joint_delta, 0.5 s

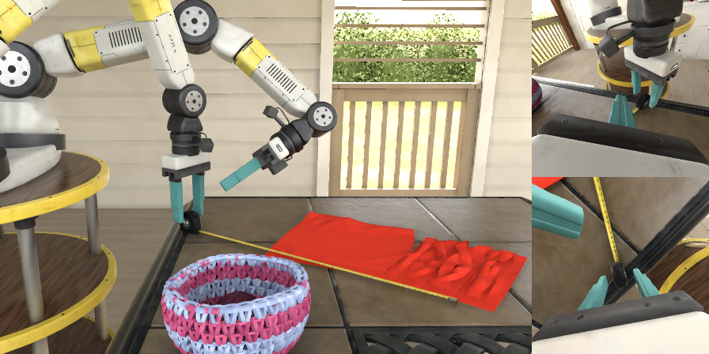R joints -43 50 -7 116 -5 21 77, 442 131 46, 0 0 -100, -57 -82 0, 56. L joints 6 69 5 64 9 102 2, 535 94 126, -80 -34 -50, -20 93 -32, 0. Camera 613 -958 412, 1 97 -25, 100 -1 0

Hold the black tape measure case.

R505499503501501498497456 L500500500500500500500501
